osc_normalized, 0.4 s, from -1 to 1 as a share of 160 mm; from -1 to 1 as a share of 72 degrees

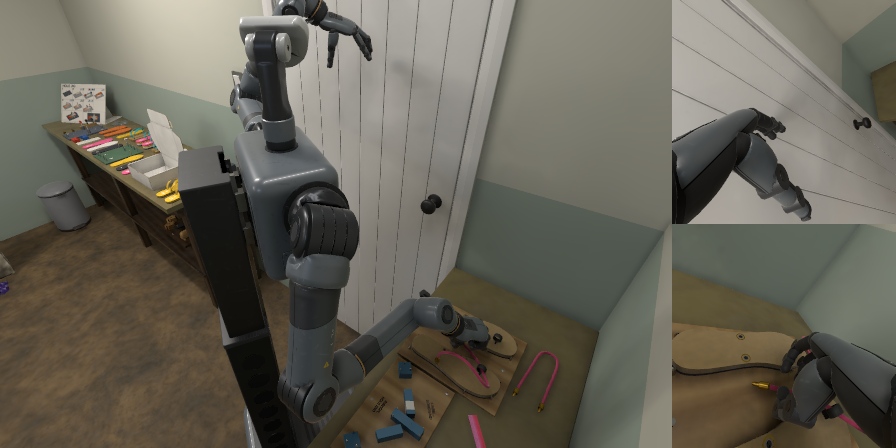R 447 -247 26, 13 2 -99, 96 -26 12, 9, tips 17 29 108, 26 64 109, 6 44 74, -13 40 66. L 354 371 660, 27 19 -95, -91 37 -19, 96, tips 17 13 122, 29 -106 123, 6 -107 125, -18 -107 121. Base. Camera -68 -663 848, 27 77 -58, 94 -35 -3

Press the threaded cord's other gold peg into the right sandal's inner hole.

[-0.017, 0.014, -0.092, 0.000, 0.000, -0.055, 0.83, 0.000, 0.000, 0.000, 0.000, 0.000, 0.000, 0.000, 0.000, 0.000, 0.000, 0.000, 0.000, 0.000, 0.000, 0.000, 0.000, 0.000, 0.000, -1.00, 0.000, 0.000, 0.000, 0.000, 0.000, 0.000, 0.000, 0.000, 0.000, 0.000, 0.000, 0.000, 0.000, 0.000, 0.000]
